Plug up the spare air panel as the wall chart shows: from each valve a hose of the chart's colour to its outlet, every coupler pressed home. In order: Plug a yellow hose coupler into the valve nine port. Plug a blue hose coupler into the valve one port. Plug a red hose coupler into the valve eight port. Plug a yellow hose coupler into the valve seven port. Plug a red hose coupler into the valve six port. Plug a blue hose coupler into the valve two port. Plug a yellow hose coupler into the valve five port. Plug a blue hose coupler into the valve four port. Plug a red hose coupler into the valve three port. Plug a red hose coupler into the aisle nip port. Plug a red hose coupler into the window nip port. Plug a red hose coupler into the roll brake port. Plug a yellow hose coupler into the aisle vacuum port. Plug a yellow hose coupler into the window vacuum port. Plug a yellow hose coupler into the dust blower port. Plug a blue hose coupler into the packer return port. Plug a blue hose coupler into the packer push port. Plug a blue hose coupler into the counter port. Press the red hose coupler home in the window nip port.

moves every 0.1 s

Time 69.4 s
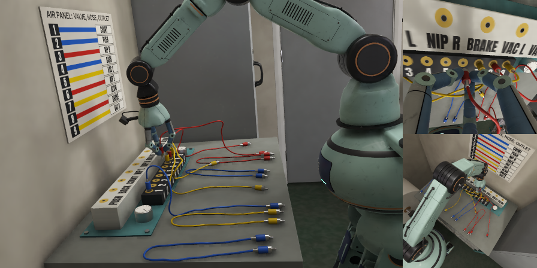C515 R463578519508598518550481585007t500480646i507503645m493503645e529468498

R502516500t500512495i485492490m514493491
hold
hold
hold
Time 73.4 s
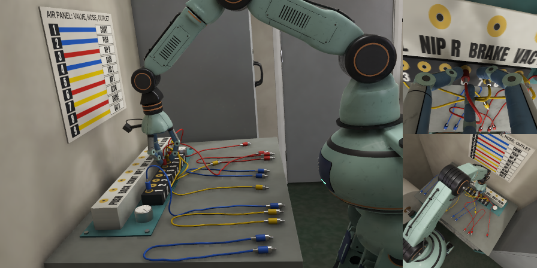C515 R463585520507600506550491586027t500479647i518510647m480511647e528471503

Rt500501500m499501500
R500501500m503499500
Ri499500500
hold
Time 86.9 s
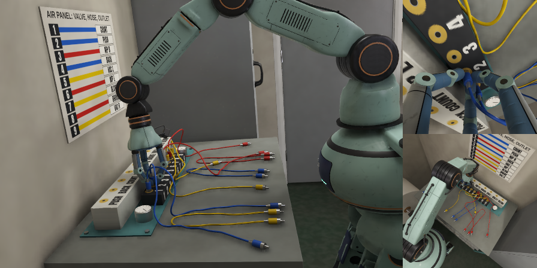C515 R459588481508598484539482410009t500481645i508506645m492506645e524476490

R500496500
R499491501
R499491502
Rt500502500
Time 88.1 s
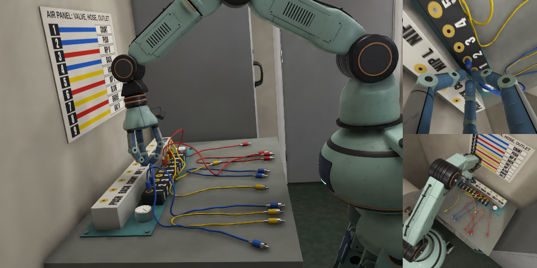C515 R458571484508598483539481410010t500485645i510506644m490507644e528468492

R527474485503514501500t500496501i507504502m493503502
R537487476505523501500t500497501
R536497475506530501500t500498501i502501501m498501501
R532502477506532500500
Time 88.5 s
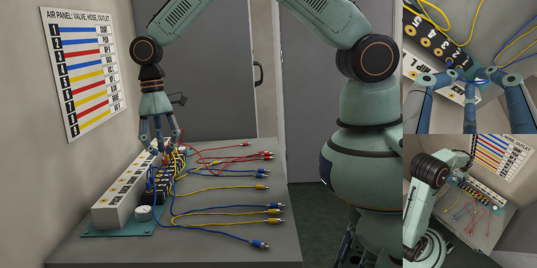C515 R471565475501599488508488401023t500481646i517510646m483509646e541454486

R529504479506531500500
R528504480507531499500
R527504481506530498500
R528506480506531497500
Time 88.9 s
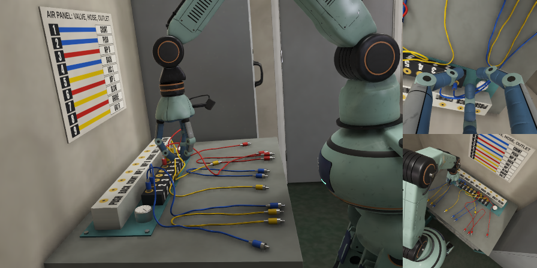C515 R483566466499600498462498408024t500480647i517510646m483510646e548448480

R528506480506532496500
R529507478506534495500
R530509478505535495500
R530511478505536494500
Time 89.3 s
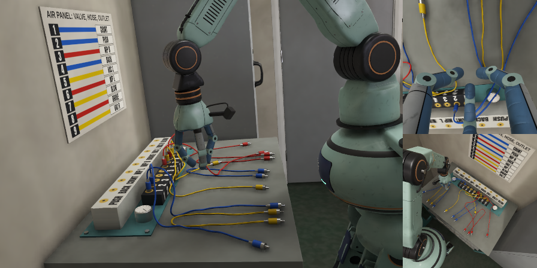C515 R496570456507600505422509438024t500480647i517510646m483510646e551447473

R531512479504536493500
R531515479503537492500
R530517479501537492500
R530520479500533493500
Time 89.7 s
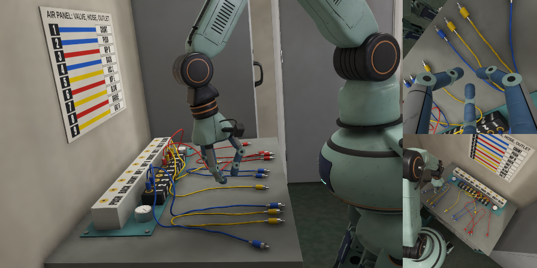C515 R510576447521598502403521489024t500480647i517510646m483510646e549450468

R529523480500527494500
R524523484500518496500
R517520488499509498500
R509512493499503499500
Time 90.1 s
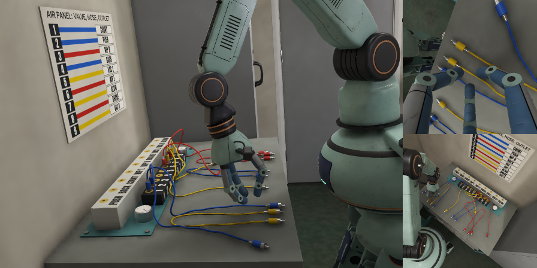C515 R520586439527596495405527517024t500480647i517510646m483510646e546453464

R504504498
hold
hold
hold
hold
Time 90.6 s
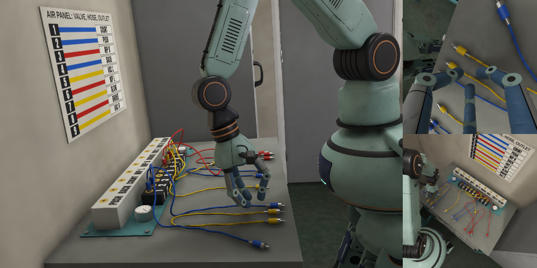C515 R521587438527596495406527518024t500480647i517510646m483510646e546454463

R506505496
R513511491
R516512489
R515512490
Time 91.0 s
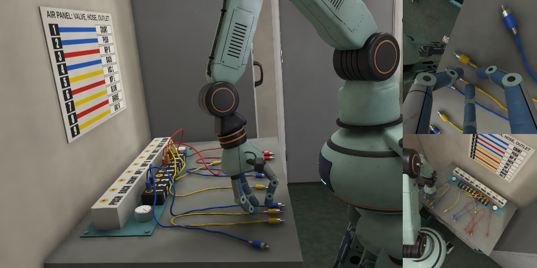C515 R526590435527596495406527518024t500480647i517510646m483510646e546455460

R512512492
R508512495
R504510497
R503507499
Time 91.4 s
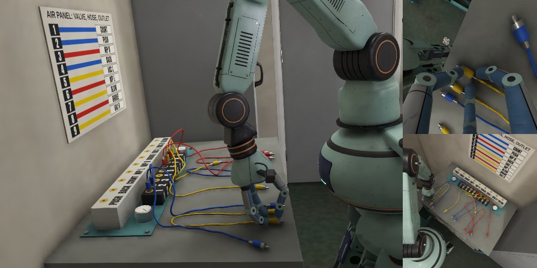C515 R529595432527596495406528518024t500480647i517510646m483510646e544458457

R503504500
R504503500t500499500
R504505499
R504505499
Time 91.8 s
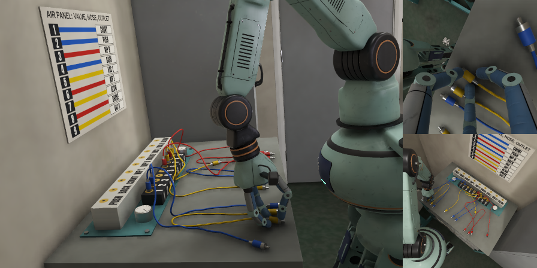C515 R531597432527596495406528518024t500480646i517510646m483510646e544458456

Rt500499501
R501503500
hold
Rt500500501
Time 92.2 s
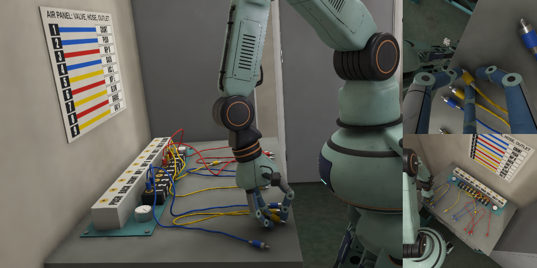C515 R532597432527596495406528518024t500479646i517510646m483510646e544458456

hold
Rt500499501i499499500m501499500
Ri497498500m504498500
hold
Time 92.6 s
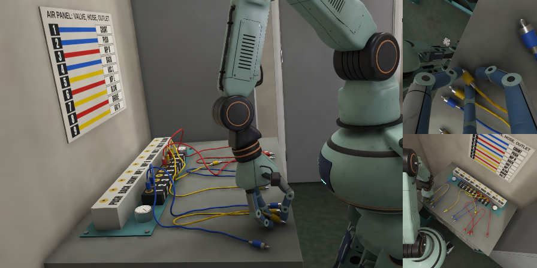C515 R532597432527596495406528518023t500479647i516510646m484509646e544458456

Ri497498500m504498500
Ri496498500m504498500
Rt500499500m504498500
Rt500500499i496498500m504497500
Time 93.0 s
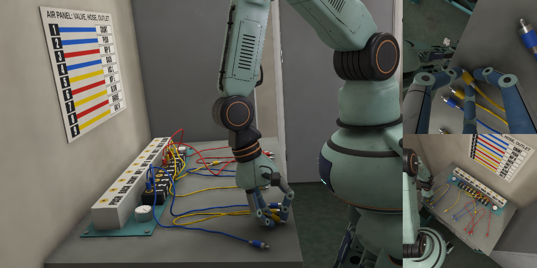C515 R532597432527596495406528518018t500478647i512507646m488507647e544458456

R499500500t500501500i496498500m500499500
R500496500t500499500i496498500
R500491500t500501500i498498499m504498498
R500486500t500510496i488493492m517491491
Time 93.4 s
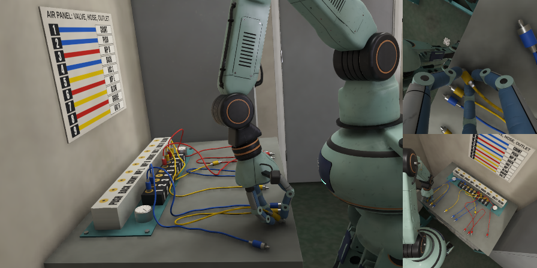C515 R531595432527596495406528518016t500478646i510506647m487506647e546457457

R500481500t500519491i478487483m526486482
R500477500t500522488i474486479m527485479
R500482500i479487483m520486484
R500493501t500522488
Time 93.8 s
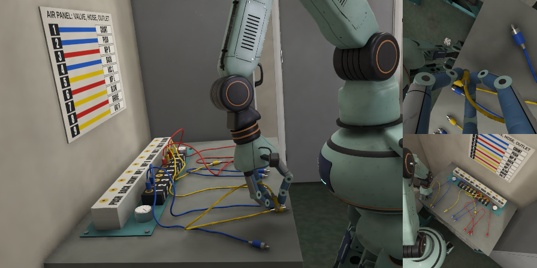C515 R532586432527596495405527518005t500481645i505503643m496504644e551451459

hold
Ri479487484m520486484
Ri478487482m523486481
Rt500521489
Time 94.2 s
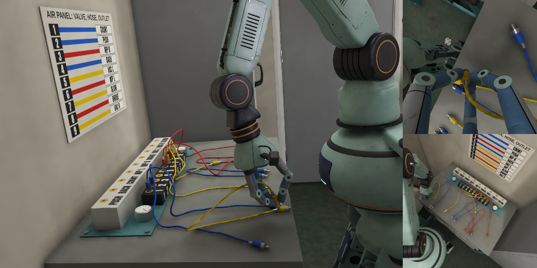C515 R531586432527596495406527518005t500481645i506503644m495504644e551451460

R500499500t500520490i479488484m522487483
R496492503t500518491i481489486m519488485
R492482507500499500500t500516492i483490488m517489487
R488472512500494501500t500515493i484491489m516490488
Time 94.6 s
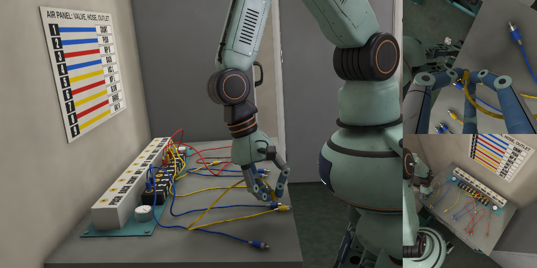C515 R530582433527596495405527517006t500480645i506503644m495504644e552449462

R484465516500489502500i485492490m515490489
R479461521500481502500t500514494m515491490
R474460525500473503500i486492491m514491490
R471463528500468504500
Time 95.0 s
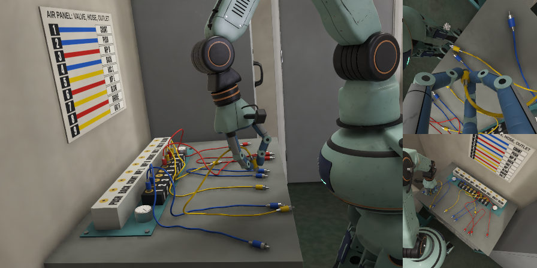C515 R521565443523597501403523490006t500480646i506503644m495504644e559442470

R469468531499465505500t500513494m514491490
R467474534498464505500i487493491
R464479536498464504500m513491491
R464486537498464504500
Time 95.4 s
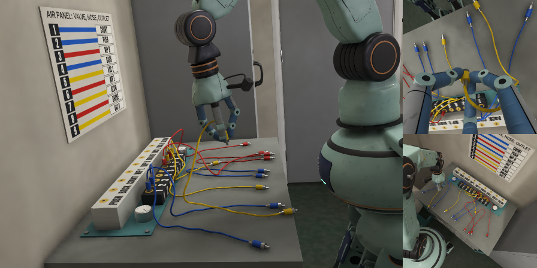C515 R507553458513599508421515441006t500480646i506503644m495504644e563439477

R463491538497465503500
R464493536496467503500
R465495535496467503500
R466496535496468502500
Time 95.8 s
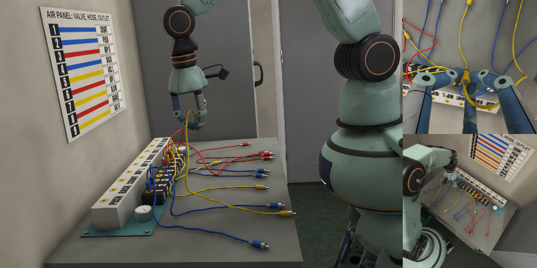C515 R491550475505600506460508409006t500480646i506503644m495504644e560440483

R467496534496470501500
R467497534496470501500
R467498533496470501500
R466500535496468500500
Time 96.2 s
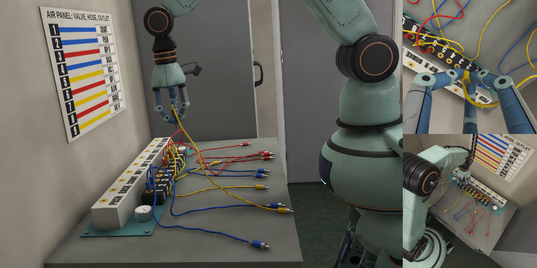C515 R477548490502600501505501400006t500480646i506503644m495504644e552445489

R465501536496468499500
R466511535497471499500
R467523533497475499500
R478539523498482499500
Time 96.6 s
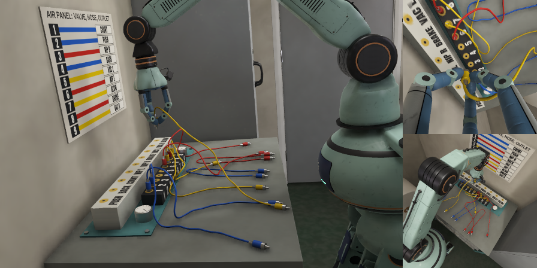C515 R463552506505600496547494412006t500480646i506503644m495504644e539456497

R493551509499490500500
R505552500500496501500
R509545498
R507536499
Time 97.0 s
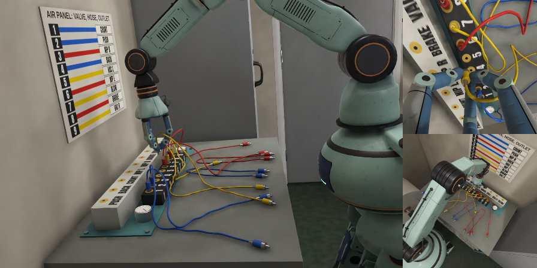C515 R463574508506600496555493417006t500480646i506503644m495504644e531465499

R504527499
R502515499
R501506499
hold
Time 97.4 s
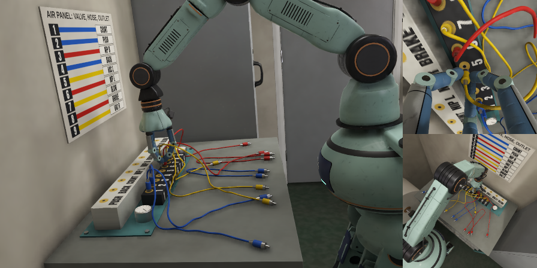C515 R464582508505600496555494417006t500480646i506503644m495504644e529468500

hold
R499503501
R499506501501499501500
R500507501
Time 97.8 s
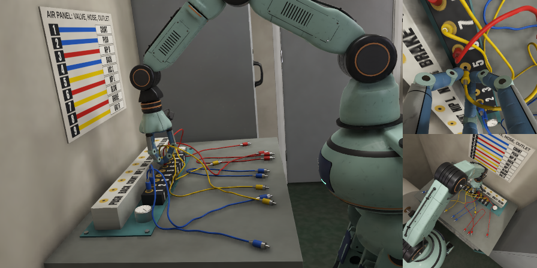C515 R463583508505600497556495417006t500480646i506503644m495504644e529469500

R500505500
R500504500
R500504500
hold
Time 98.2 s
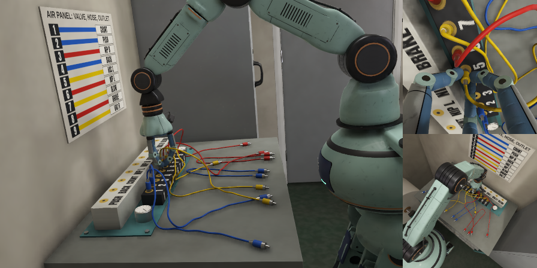C515 R463585508504600497556495417006t500480646i506503644m495504644e528470500

R500501500
hold
hold
R500505500t500519490i480489484m521487483
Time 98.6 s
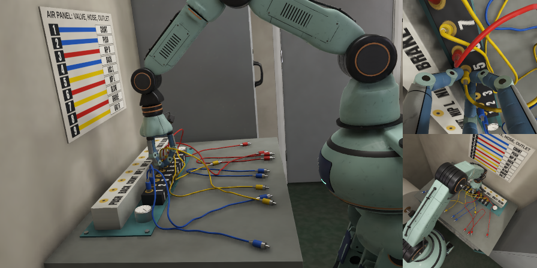C515 R463585508504600497556495417006t500480646i506503644m495504644e528470500

R500510500t500524487i475486479m526484477
R501513499i474485478m526484476
R501514499t500524487m526484477
R501512499
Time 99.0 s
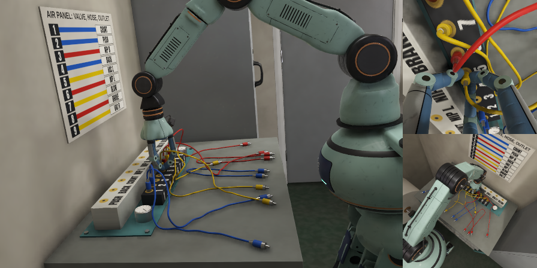C515 R463588508504600497556496417005t500481645i506503643m496504643e527471500

hold
hold
hold
R500505500t500518491i480489485m520487484
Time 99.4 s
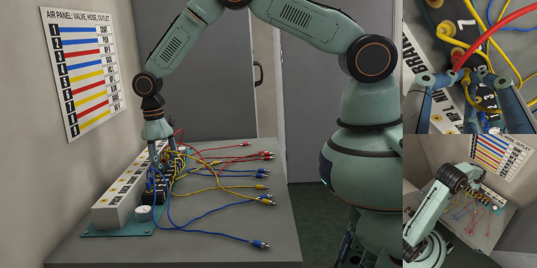C515 R463588508503600497556496417005t500481645i506503643m496504643e527471500

R500502500t500506498i493496496m507495496
R500501500t500499500i501500500m499500500
R500500500t500497500i502501500m498501500
R499496501
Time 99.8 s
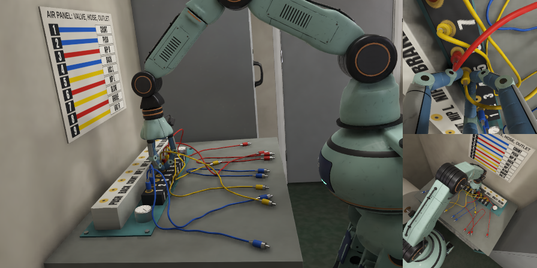C515 R463587508504600497556495417009t500478646i508504644m494505644e528471500

R499491501
R499492500t500501499
Rt500504499
Rt500505500
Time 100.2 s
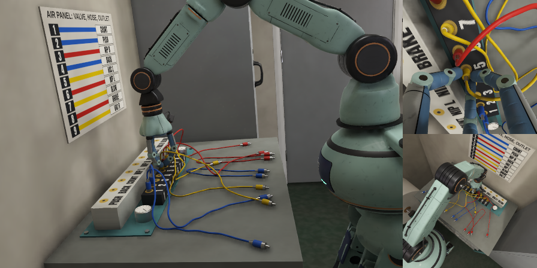C515 R463585508504600497556495417011t500479645i509505644m493506644e528470500

R500500500
Rt500504500m501499499
R500495500t500504499i499499499
R500484500t500505499
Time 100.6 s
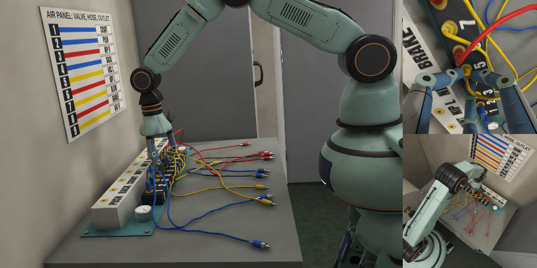C515 R463584508504600497556495417009t500481646i509505644m493505644e529469500

R499471501
R498459501t500499500i505503501m493504501
R505457501501505500500t500496501i508505502m491504502
R524468501502517501500i508506502m491505502
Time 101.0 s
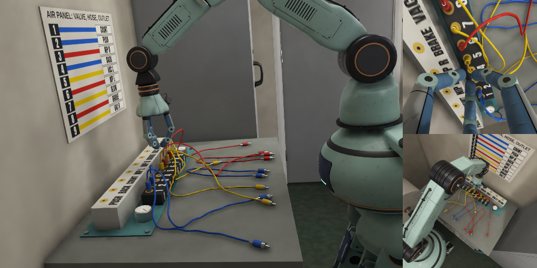C515 R463568508504600497553496415013t500483645i512506645m489507644e535461499

R538484500503528501500t500497501i505504502m494503502
R538495500504534501500
R532502499504537501500
R529505499505538500500
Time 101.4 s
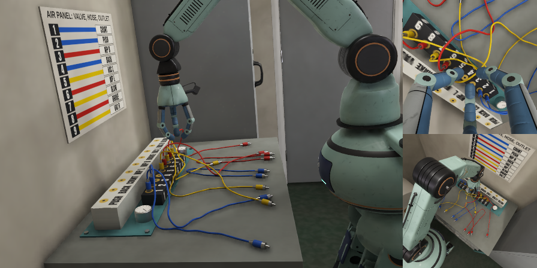C515 R479564508501600502507502400023t500480646i517510646m483510646e546450497

R529505499505538499500
R529505499505539499500
R529506499505539498500
R528507499504539497500
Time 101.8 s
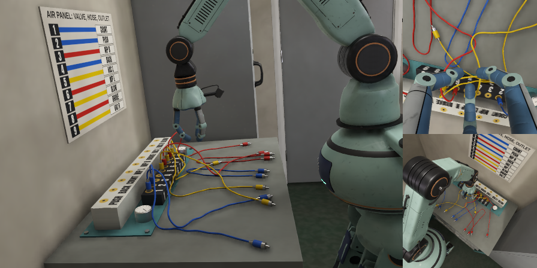C515 R492567507505600507450509414024t500480646i517510646m483510646e551445495

R528508499504539497500
R528509500504539496500
R527509500503538496500
R527511500502538496500
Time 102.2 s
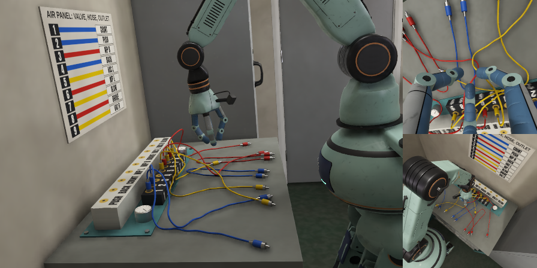C515 R504571507515599507411516457024t500480646i517510646m483510646e553445495

R527512500502539495500
R525514501501538495500
R525516501500537495500
R528521500500536495500
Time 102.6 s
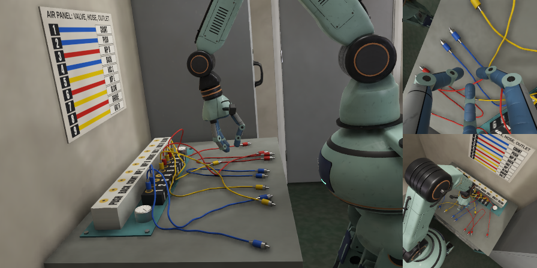C515 R516577506523597496404524513024t500480646i517510646m483510646e551446499

R527523500500530496500
R522522500499518498500
R515517500499508499500
R507509500500503499500
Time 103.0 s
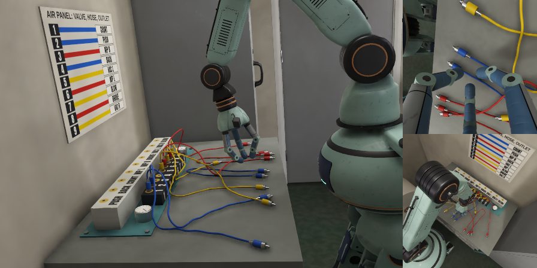C515 R526586506525596488413528541024t500480646i517510646m483510646e548449503

hold
R500500500
hold
hold
R509510490500497501500
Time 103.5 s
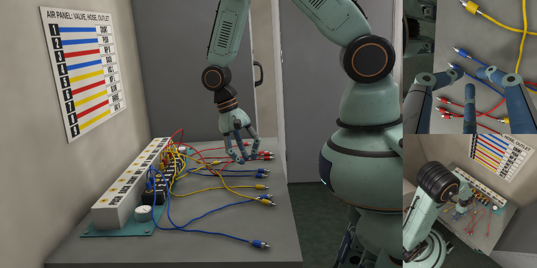C515 R526587506525596488414528542024t500480646i517510646m483510646e548449503

R516520481500495501500
R514520483500496501500
R508514491
R504510497
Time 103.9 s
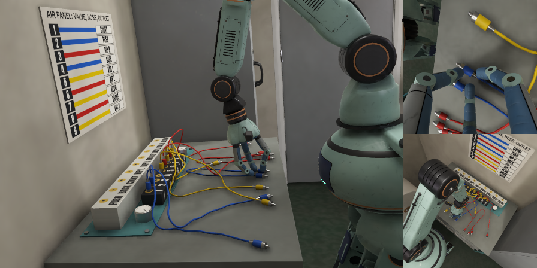C515 R532595499525596490411527538024t500480646i517510646m483510646e544452500

R502506499
R503504499
R504503498
R504504498t500499501
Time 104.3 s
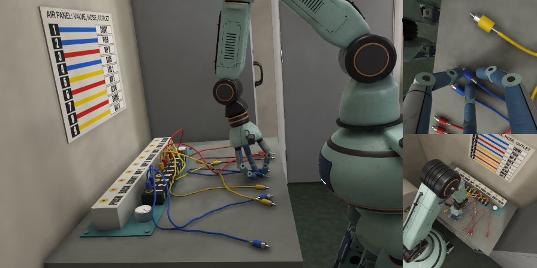C515 R533596499525596489411527538024t500480646i517510646m483510646e543453500

R504505499
R502503499
hold
Rt500499501
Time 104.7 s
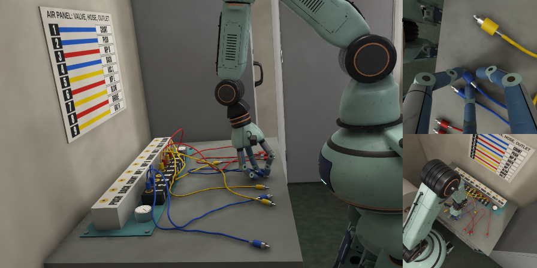C515 R534597498525596489411527538024t500479646i517510646m483510646e542454500

hold
hold
Rt500499501i499499500m500499500
Ri496497500m504498500
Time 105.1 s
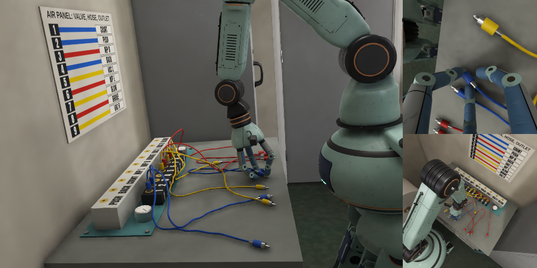C515 R534597498525596489412527538024t500479647i517510646m483510646e542454500

Rt500499500
Rt500501500i496498500m504498500
Rt500501500i496498500m504497500
Rt500500501i496498500m504497500
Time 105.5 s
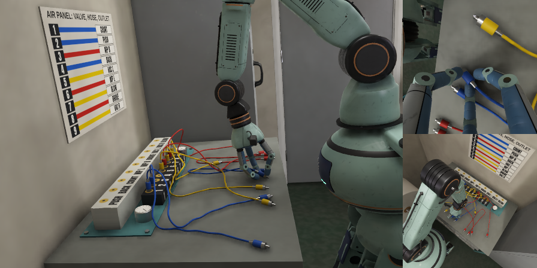C515 R534597498525596489412527538018t500479646i513507647m487508647e542454500

Rt500499500i496497500m504497500
Ri498499500m501500500
Rt500506498i493496496m507496496
R500500500
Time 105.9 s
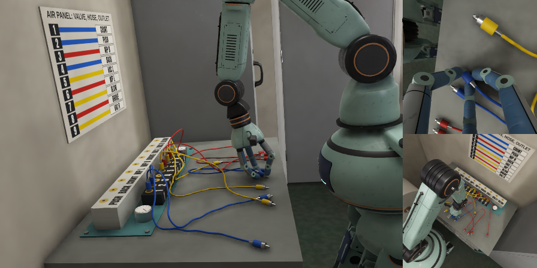C515 R534597498525596489411527538015t500479646i511506647m489506647e542454500

R500497500
R499492500t500506498i493496496m507496496
R500486500t500507497i492495495m508495495
R500481500i491495495m509495495
